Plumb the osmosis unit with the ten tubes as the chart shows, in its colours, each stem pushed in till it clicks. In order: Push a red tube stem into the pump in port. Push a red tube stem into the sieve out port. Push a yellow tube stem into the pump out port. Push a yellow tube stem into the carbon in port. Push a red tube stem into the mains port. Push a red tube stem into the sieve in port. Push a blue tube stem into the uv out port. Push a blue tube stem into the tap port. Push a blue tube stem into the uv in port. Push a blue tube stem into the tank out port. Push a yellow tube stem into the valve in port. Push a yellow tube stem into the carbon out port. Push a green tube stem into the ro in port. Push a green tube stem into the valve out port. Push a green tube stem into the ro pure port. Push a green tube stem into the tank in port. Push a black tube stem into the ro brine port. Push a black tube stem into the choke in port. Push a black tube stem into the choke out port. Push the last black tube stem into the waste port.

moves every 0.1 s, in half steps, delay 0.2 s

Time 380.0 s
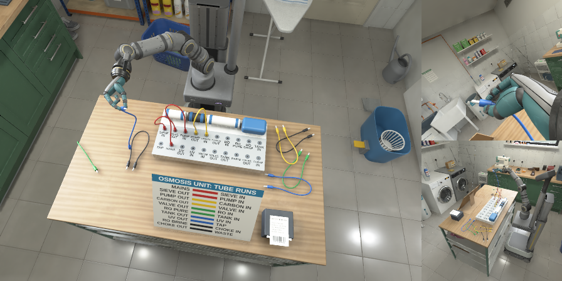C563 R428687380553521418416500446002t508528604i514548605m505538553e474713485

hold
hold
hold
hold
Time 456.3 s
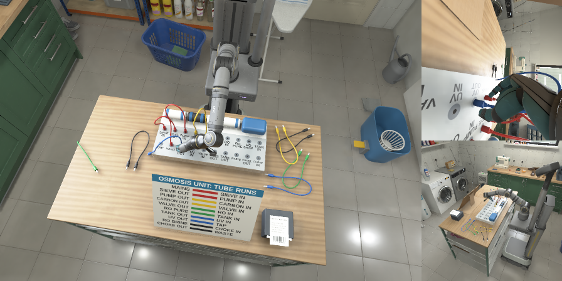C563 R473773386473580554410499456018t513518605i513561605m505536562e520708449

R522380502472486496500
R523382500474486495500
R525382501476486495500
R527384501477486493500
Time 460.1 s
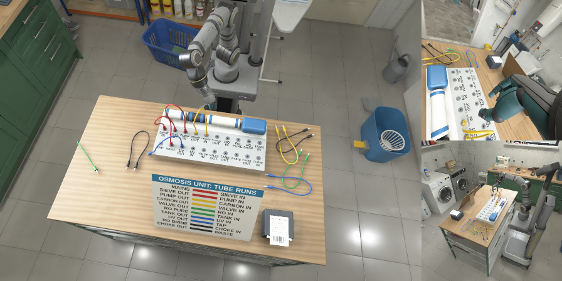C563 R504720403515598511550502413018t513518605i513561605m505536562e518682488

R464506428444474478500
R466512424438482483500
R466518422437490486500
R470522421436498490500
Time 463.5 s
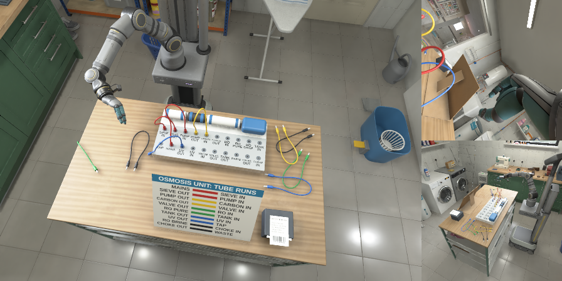C563 R409726392526569432556432452018t513518605i513561605m505536562e411693503

B490424500
B490425500
R500500500 B490428500
B491432500
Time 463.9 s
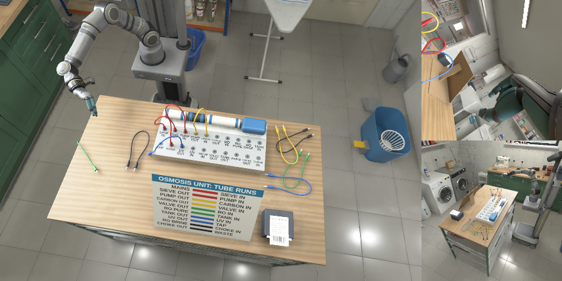C563 R379726401527569433556432453018t513518605i513561605m505536562e381693512

B492437500
B492441501
B493446501
B494452500
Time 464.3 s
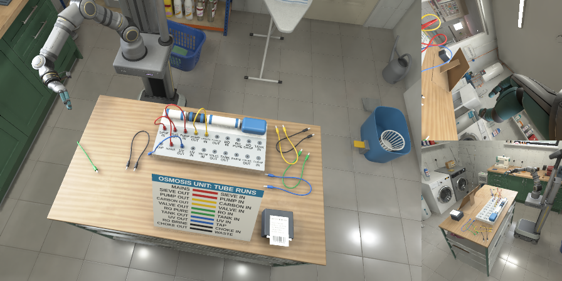C563 R353726408527569432556432453018t513518605i513561605m505536562e356693519

B495458500
B495464500
B496471500
B497478500
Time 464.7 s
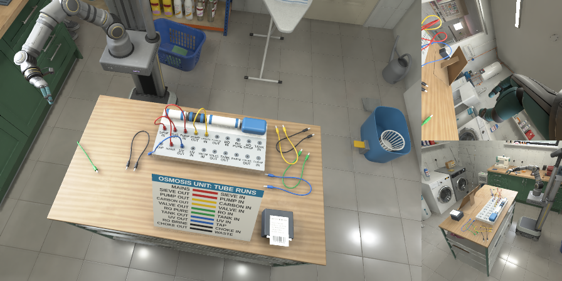C563 R336726414527569433556432453018t513518605i513561605m505536562e340693524

B498485500
B499492500
B500496502
B500496507
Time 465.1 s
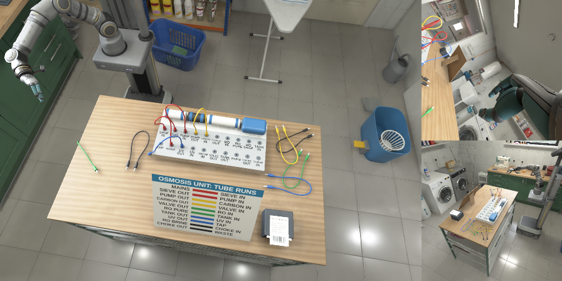C563 R327726416527569433556432453018t513518605i513561605m505536562e333693526

B500491514
B500486522
B501481530
B501476537
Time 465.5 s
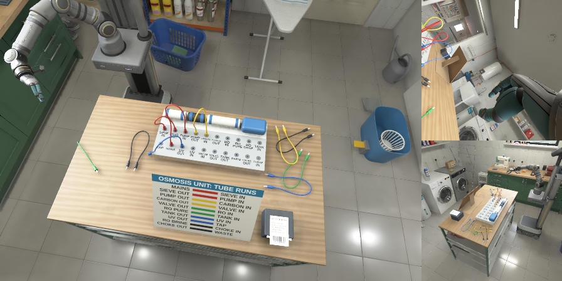C563 R330726415528569433557432454018t513518605i513561605m505536562e331693525

B501472543
B501468549
B502464556
B502459562
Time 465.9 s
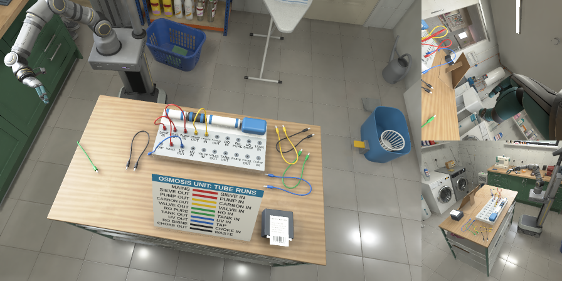C563 R336726413535569437562432460018t513518605i513561605m505536562e326693522

B503456567
B503453572
B503450577
B503448581
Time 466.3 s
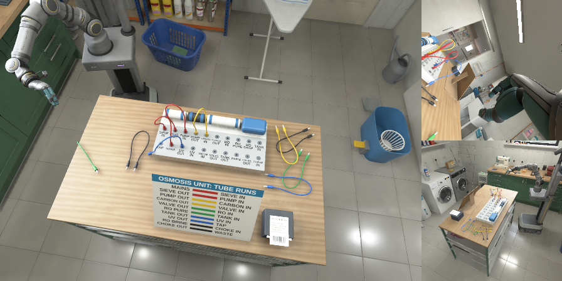C563 R346726412546569443568432472018t513518605i513561605m505536562e318693517

B504445584
B505443587
B505442589
B505441591
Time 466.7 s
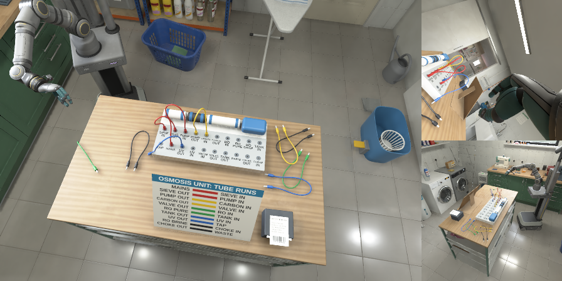C563 R361726412557569455572432488018t513518605i513561605m505536562e309693508

B505440593
B505439594
B505440593
B505440592
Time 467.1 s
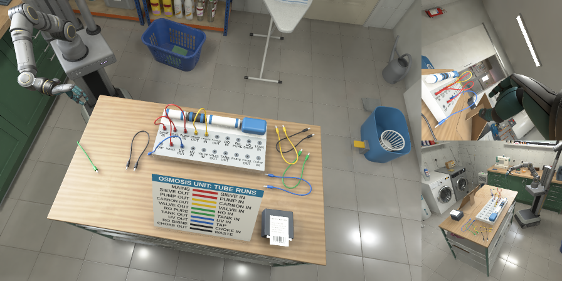C563 R376726416566569471573432506018t513518605i513561605m505536562e302693496

B505441591
B505442590
B505443587
B504445584
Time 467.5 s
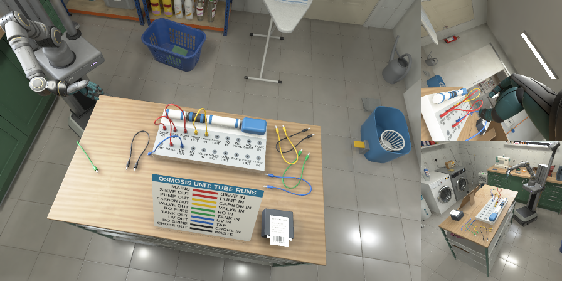C563 R390726424572569489569432524018t513518605i513561605m505536562e298693483

B504448580
B503451577
B503453572
B503456567
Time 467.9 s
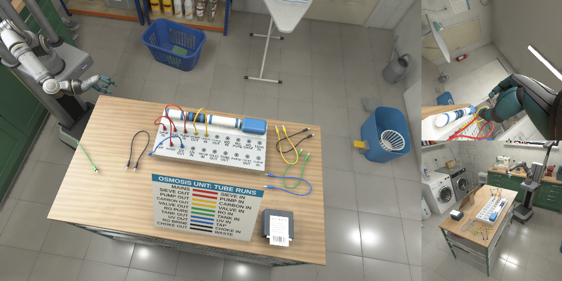C563 R401726434572569505562432539018t513518605i513561605m505536562e298693470

B503460561
B502464556
B501468550
B501472543
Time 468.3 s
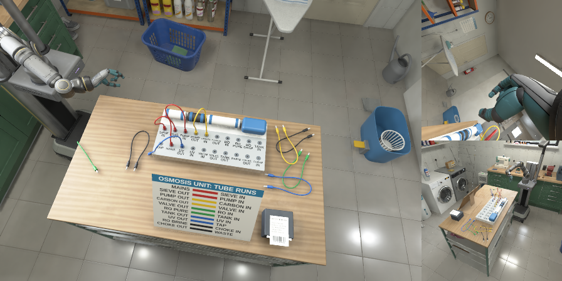C563 R408726443570569518554432550018t513518605i513561605m505536562e299693461

B501477536
B501481529
B500486522
B500490514
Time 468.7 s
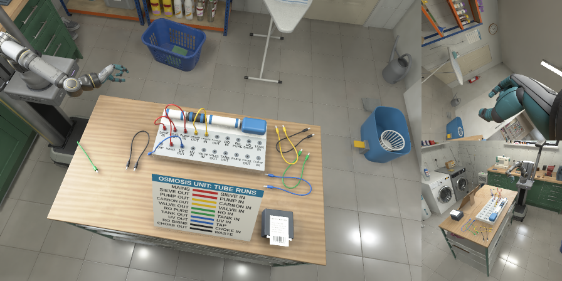C563 R411726450568569526548432556018t513518605i513561605m505536562e301693456

B500495507
hold
hold
hold
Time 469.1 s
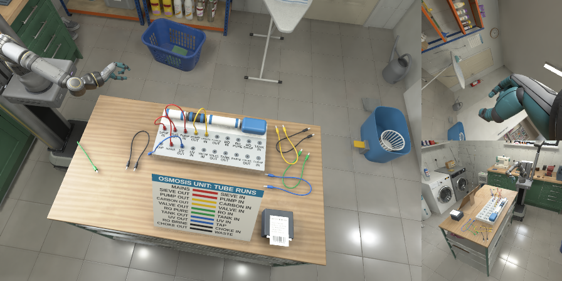C563 R412726452567569529546432557018t513518605i513561605m505536562e302693454

hold
hold
B502495500
B505485499
B509472498
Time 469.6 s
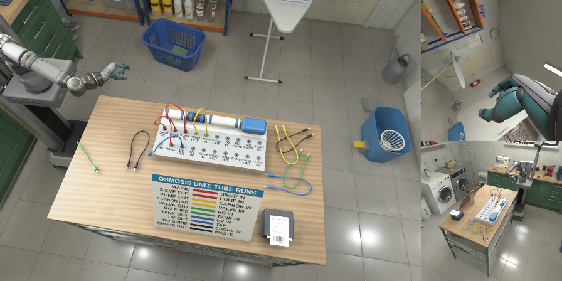C563 R412726452567569529546432557018t513518605i513561605m505536562e302693454

B512459497
B515449497
B518441496
B520436495
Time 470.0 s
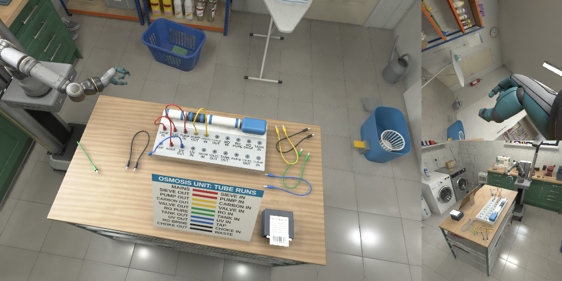C563 R414726439567569528546432557018t513518605i513561605m505536562e304693438

B521434495
B520435496
B519439496
B516446496
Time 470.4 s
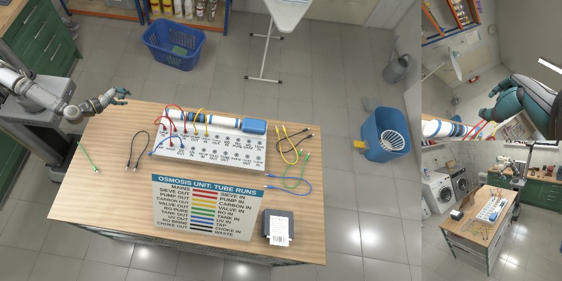C563 R418726411567569527547432557018t513518605i513561605m505536562e308693412

B514455497
B510467498
B506480499
hold
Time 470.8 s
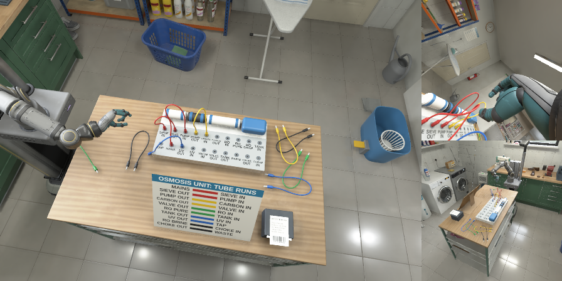C563 R421726388567569527547432556018t513518605i513561605m505536562e311693392

hold
hold
hold
hold
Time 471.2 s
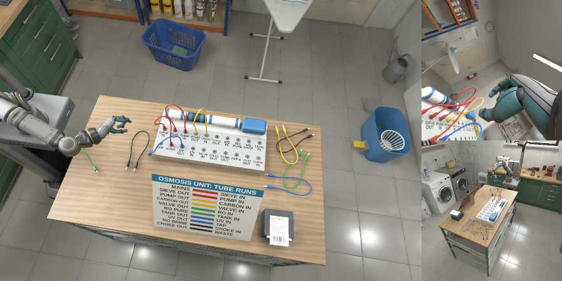C563 R421726385567569527547432556018t513518605i513561605m505536562e311693390

R502518501493496504500
R503540503485494510500
R507568504472488517500
R511586505462486523500
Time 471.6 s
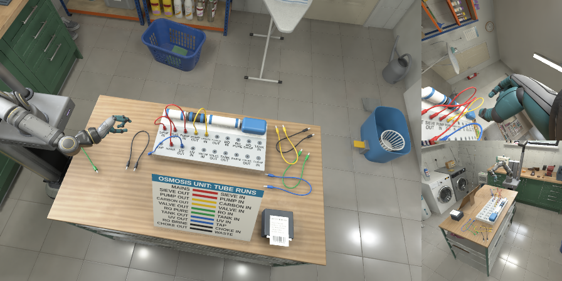C563 R421728385566570526547434558018t513518605i513561605m505536562e312694390

R511596505456482525500
R511598505453480526500
R511594505453478526500
R511592505453478526500
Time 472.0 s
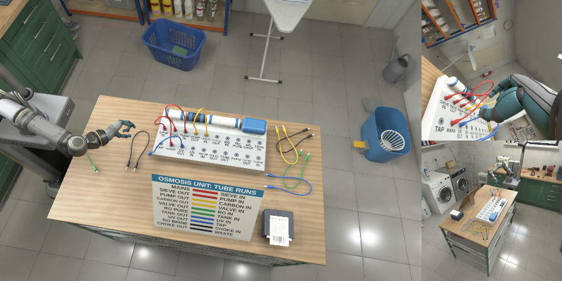C563 R422743386555583514548455575018t513518605i513561605m505536562e319698390

R511588505454478524500
R511586505454478522500
R510580503467484515500
R508574500478490510500
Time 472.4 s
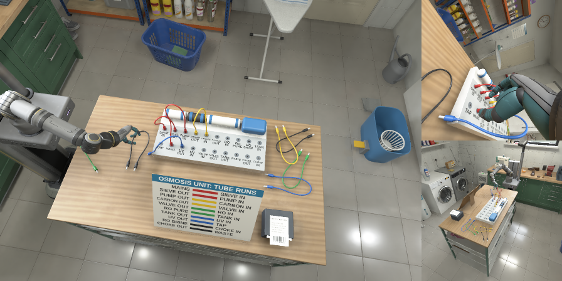C563 R424760386540591496541486590018t513518605i513561605m505536562e327703393

R507560498
R505546497
R504528499
hold
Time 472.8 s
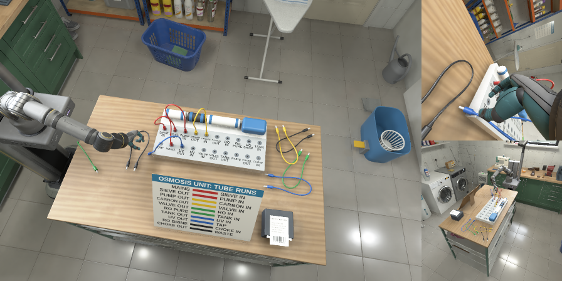C563 R425773386535593486536500593018t513518605i513561605m505536562e332708393

R500502500
hold
hold
hold
R505520489505484504500
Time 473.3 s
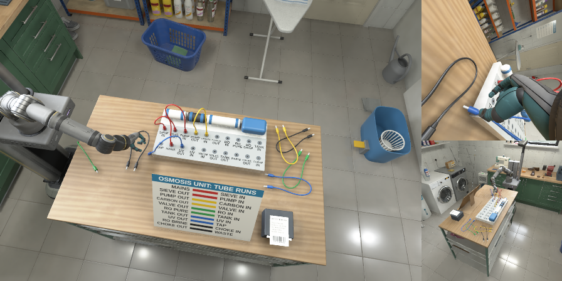C563 R425776386535593486536500593018t513518605i513561605m505536562e332709393

R511540482511470505500
R518556480510472507500
R522554488
R524542494502496501500
R524530496
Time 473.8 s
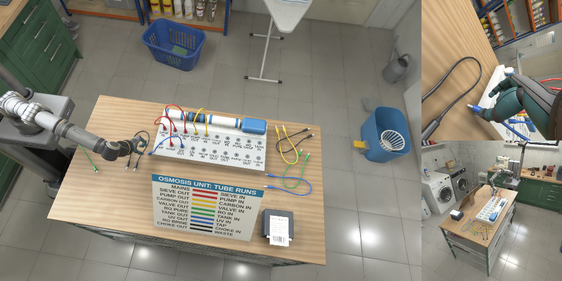C563 R428782383534594496523496597018t513518605i513561605m505536562e339725390

R520520495
R514512496
R507506496
hold
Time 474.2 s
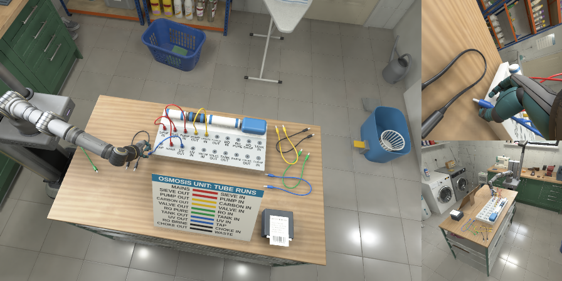C563 R431788383534594497522495597018t513518605i513561605m505536562e342737391

hold
hold
hold
Rt500505500i500496500
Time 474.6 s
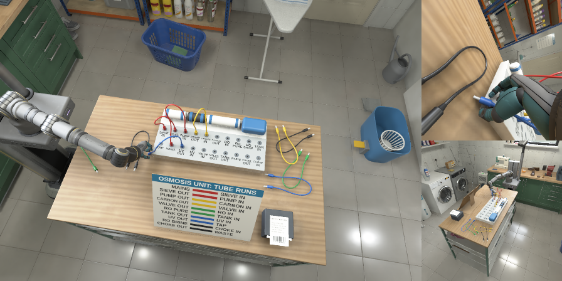C563 R432788382534594497522496597018t513518605i513561605m505536562e343739391

hold
R500498500499500502500t500505500i500496500
Rt500505500i500496500
R499500502t500504500i500496500
Rt500505500i500495500
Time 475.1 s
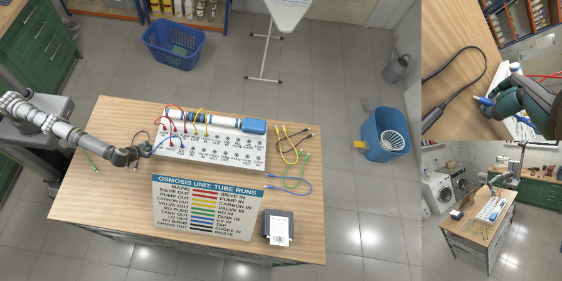C563 R432788383533594496522496597010t513524605i513556605m505536562e343741391

Rt500505500i500495500
Rt500505500i501495500
Rt500501500i500499500
Rt500509497i501491497m500500499
